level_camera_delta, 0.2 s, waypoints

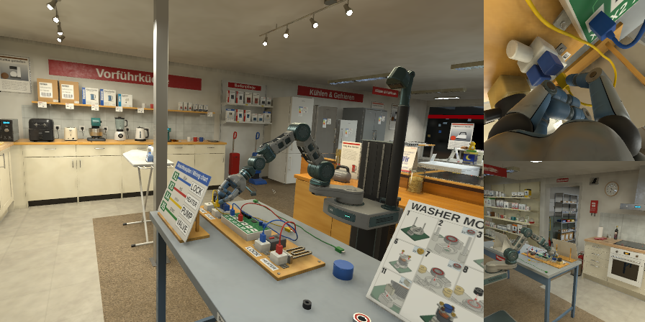R -87 381 1259, -65 66 -36, -56 -75 -36, 0, tips 0 24 126, 17 0 155, 0 -18 91, -16 0 155. Base. Camera 467, 1 15 99, 100 -5 0

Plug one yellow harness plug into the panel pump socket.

R500506500500500500500t500504495i481500489m500495502r519500489 B500500500
